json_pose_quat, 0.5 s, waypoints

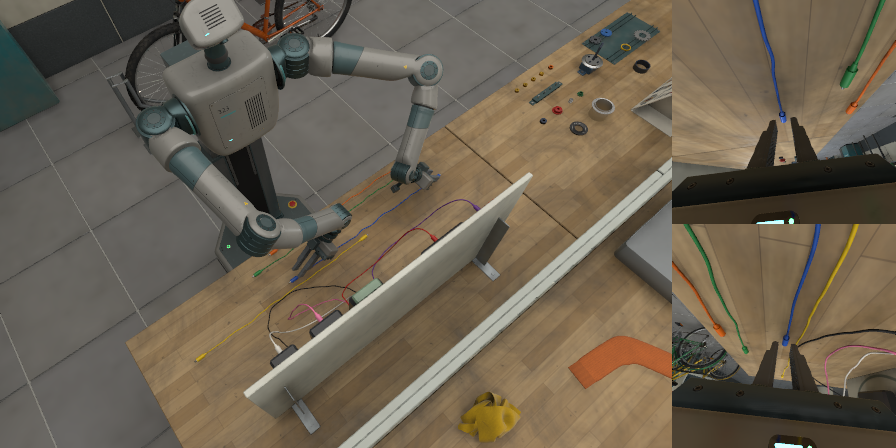R 494 -98 861, 0 -71 -70, 100 1 0, 22. L 495 550 860, 0 71 -71, -100 0 0, 26. Base. Camera 1094 -351 2341, -39 28 -88, 62 79 -3
{"right": {"position": [0.494, -0.098, 0.861], "rotation": [0.272, 0.650, 0.655, -0.272], "gripper": 0.022}, "left": {"position": [0.495, 0.550, 0.860], "rotation": [0.270, -0.653, 0.654, 0.270], "gripper": 0.026}, "base": [0.000, 0.000, 0.000]}

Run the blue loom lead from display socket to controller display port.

{"right": {"position": [0.497, -0.117, 0.837], "rotation": [0.274, 0.652, 0.653, -0.272]}, "left": {"position": [0.496, 0.567, 0.837], "rotation": [0.270, -0.652, 0.655, 0.270]}}
